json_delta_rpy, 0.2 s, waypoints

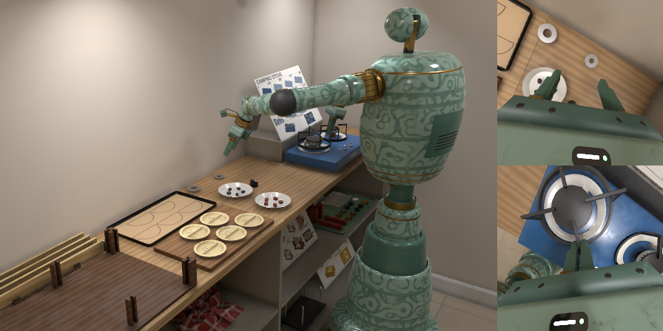R 409 16 997, 11 23 -97, 91 -41 0, 5. L 445 534 1008, 35 24 -90, 58 -81 1, 70. Base. Camera -1162 1623 1706, 75 -55 -37, -59 -81 0

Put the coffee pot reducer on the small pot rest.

{"right": {"position": {"x": 0.1, "y": -0.6, "z": 0.4}, "rotation": {"roll": 0.4, "pitch": -0.1, "yaw": -0.1}, "grip": 0.00}, "left": {"position": {"x": 12.3, "y": 68.6, "z": -2.7}, "rotation": {"roll": 0.2, "pitch": 0.3, "yaw": 6.4}}, "base": {"forward": 0.0, "left": -0.1, "turn_left": 0.0}}
